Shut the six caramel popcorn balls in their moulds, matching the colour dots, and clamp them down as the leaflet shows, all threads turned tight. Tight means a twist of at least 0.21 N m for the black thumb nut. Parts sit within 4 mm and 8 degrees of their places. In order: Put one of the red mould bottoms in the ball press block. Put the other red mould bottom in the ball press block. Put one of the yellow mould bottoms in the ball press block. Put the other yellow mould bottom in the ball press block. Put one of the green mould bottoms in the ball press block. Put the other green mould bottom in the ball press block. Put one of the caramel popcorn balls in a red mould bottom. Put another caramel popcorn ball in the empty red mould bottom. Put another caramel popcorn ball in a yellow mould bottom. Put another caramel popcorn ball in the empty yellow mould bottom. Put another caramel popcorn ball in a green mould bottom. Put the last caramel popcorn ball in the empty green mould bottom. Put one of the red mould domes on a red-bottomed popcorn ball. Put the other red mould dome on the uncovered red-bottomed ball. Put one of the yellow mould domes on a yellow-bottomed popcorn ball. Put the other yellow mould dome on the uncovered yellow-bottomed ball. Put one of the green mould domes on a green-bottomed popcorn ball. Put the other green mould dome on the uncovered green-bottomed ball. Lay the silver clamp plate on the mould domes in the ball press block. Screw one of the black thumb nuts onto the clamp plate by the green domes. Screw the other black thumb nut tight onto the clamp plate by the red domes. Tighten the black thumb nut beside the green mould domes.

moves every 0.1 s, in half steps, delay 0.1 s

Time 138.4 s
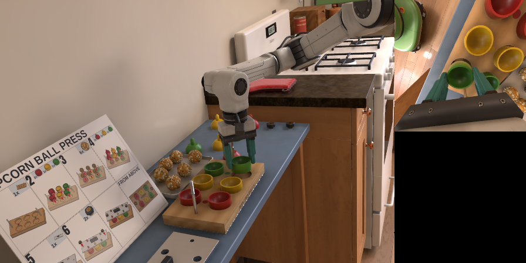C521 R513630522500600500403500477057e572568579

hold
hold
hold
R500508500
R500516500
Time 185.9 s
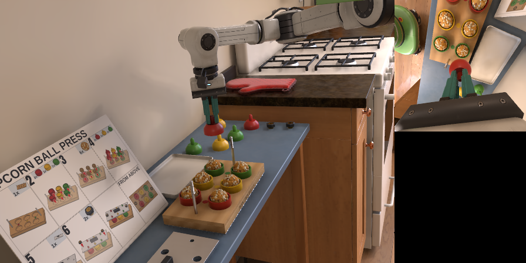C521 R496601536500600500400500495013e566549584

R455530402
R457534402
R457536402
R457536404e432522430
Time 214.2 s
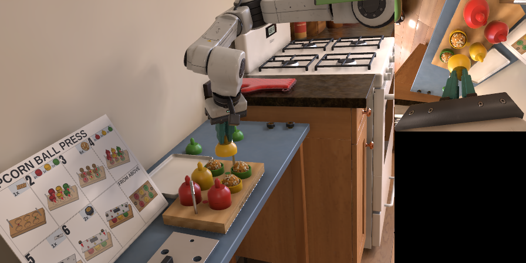C521 R504606510489592536405500469013e536530566

R503546470
R501522484
hold
R500502500
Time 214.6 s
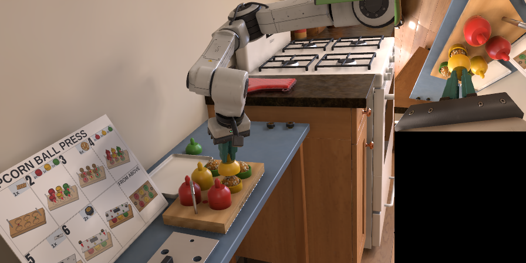C521 R504615504488593536405500469013e531538560

R500500500
hold
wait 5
R502498502
hold
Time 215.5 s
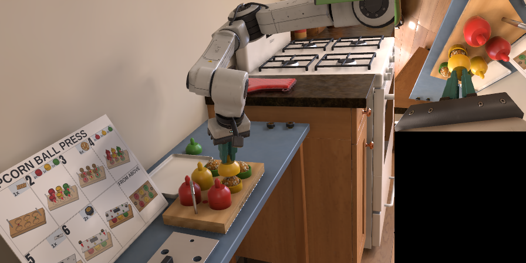C521 R504615504488593536405500469013e531538560

hold
hold
R500512500
R502524502498500500500
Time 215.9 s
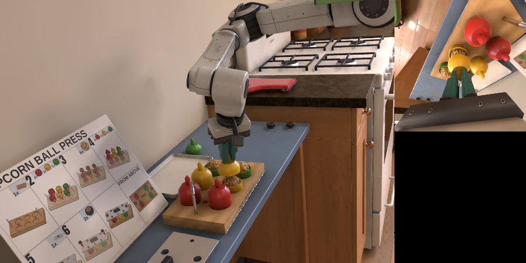C521 R504615504488593536405500469013e532538560

R502530502
R502528500
R500524498
R500518500500498500515
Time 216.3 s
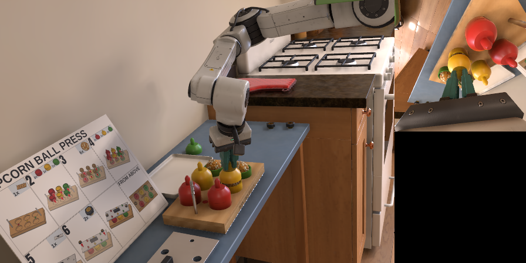C521 R504621504489593535405500469013e532541560

hold
R500502500
hold
hold
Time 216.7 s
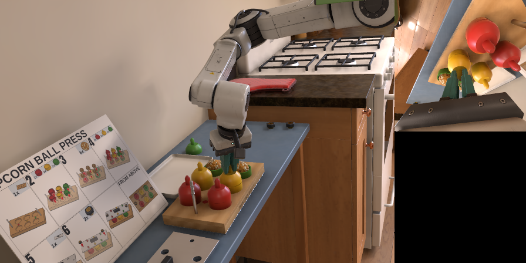C521 R504623505488593535405500468017e532542559

hold
hold
hold
R500472502
R496448512500500500508
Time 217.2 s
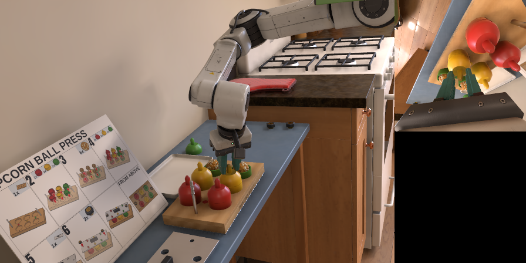C521 R504623505489593535405500468028e532542559

R486460546496500499500
R475488579490498496500e558482566
R468506598488498496500e571492572
R467512600488498496500e571502562
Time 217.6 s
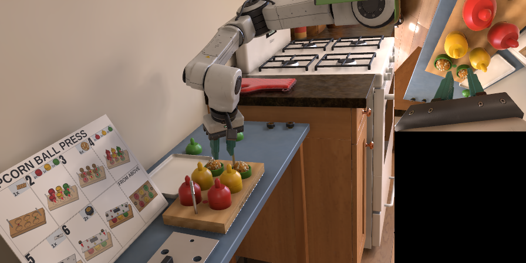C521 R500617516489595531405500467036e538536568

R467516600488498496500e566500553
R467516600487496496500e560504542
R467516600487496496500
R469516600487496496500
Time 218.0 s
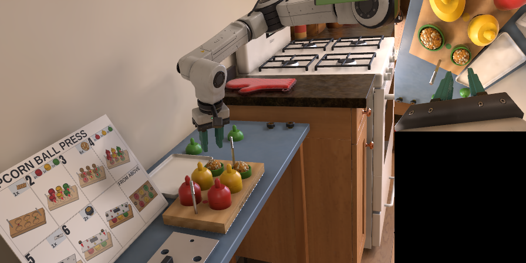C521 R493620538492597522406500465036e553536579

R470516598488496496500
R468516598488498496500
R467516600489498494500
R467516600489496494500
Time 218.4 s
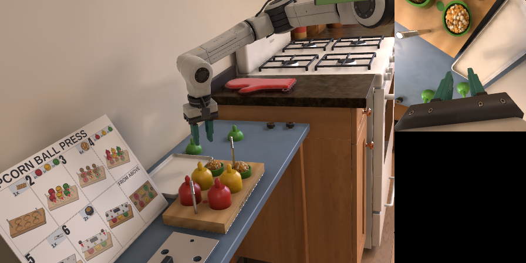C521 R487624559495599512407500464036e561539584

R468514598488496496500
R468514596488498496500
R471514589490498496500
R476510575492498497500
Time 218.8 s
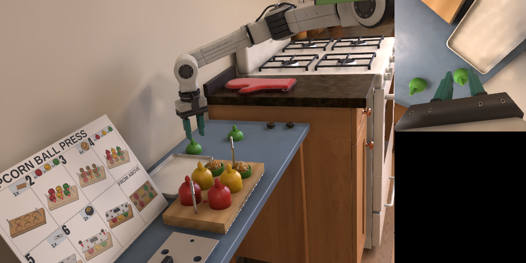C521 R480627580499600503408500462036e560544582

R484506548496498499500
R492504523
R497502508
hold
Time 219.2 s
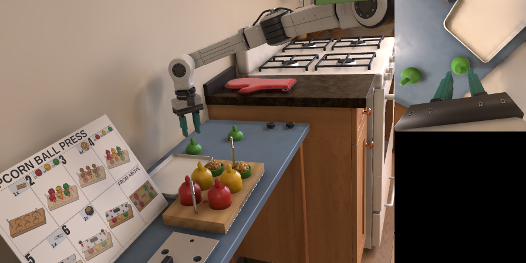C521 R477628590500600500408500461036e556547579

R500498500
R500498500
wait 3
R500514500
R498530500
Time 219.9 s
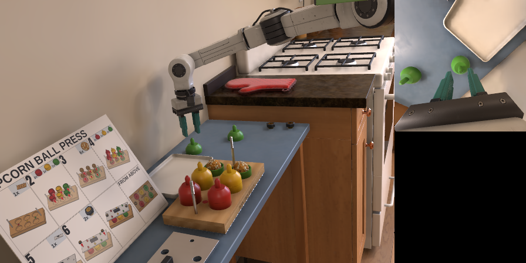C521 R477628590500600500408500461036e556547579

R498536500498500498500
R500530500498500500464
R500522500500500500500
R500516500
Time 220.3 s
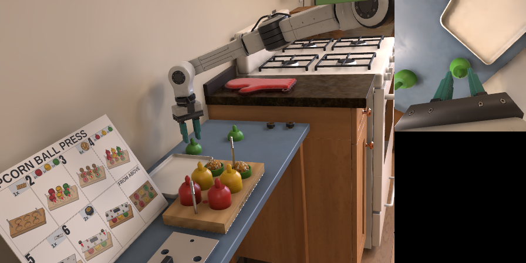C521 R477635590500600499408500461036e554551577

hold
hold
hold
hold
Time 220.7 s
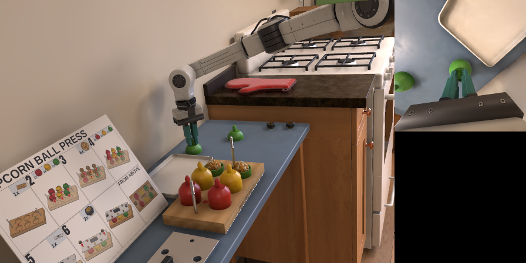C521 R477637590501600500408500461013e554552576

hold
hold
R503472496
R504448487
R513442460
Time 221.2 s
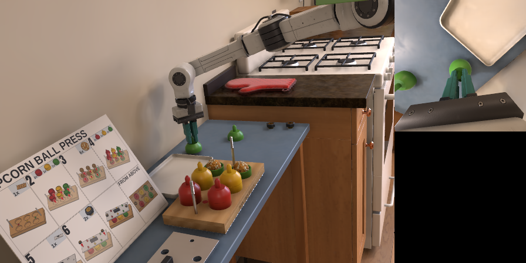C521 R477633589500600500408500461013e554551577

R522454429
R529462411e529480521
R530466406
R530468404
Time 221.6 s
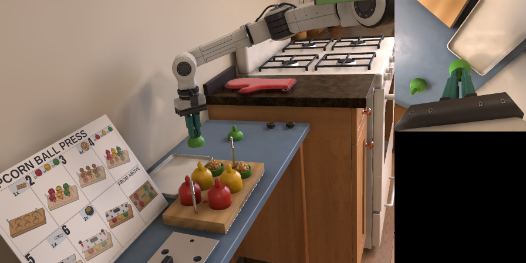C521 R481624574500600500408500461013e560544582

R530468404
R530470406
R528470403
R528474401500500500500
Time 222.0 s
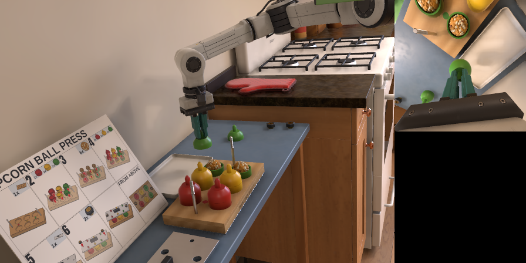C521 R488617554500600500408500461013e562540584

R530480404
R526492417
R521504434
R513508460
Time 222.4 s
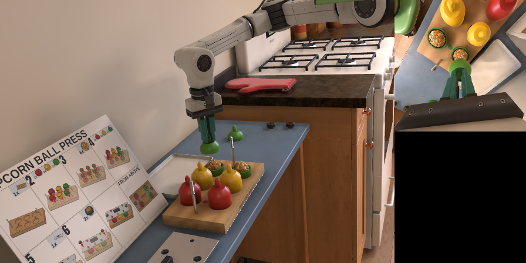C521 R493614535500600501408500461013e558537582

R505508483
R501504496
hold
hold
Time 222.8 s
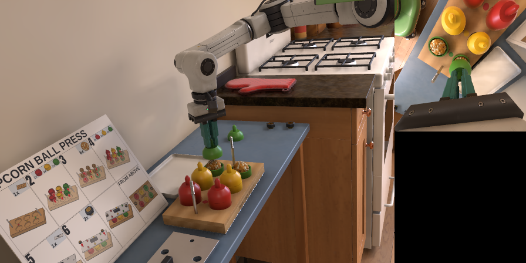C521 R494616531500600500408500461013e557538581

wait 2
R501512496
R499524494498500502500
R499530496
R500530500
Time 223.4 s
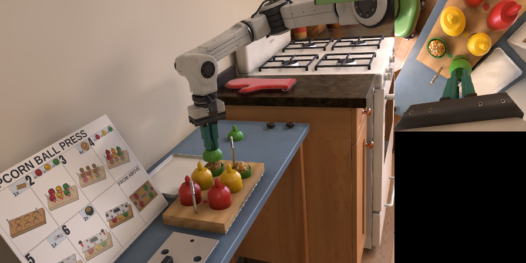C521 R494618530500600500408500461013e556540581

R500526500
R500520500500500500515
R500510500
hold
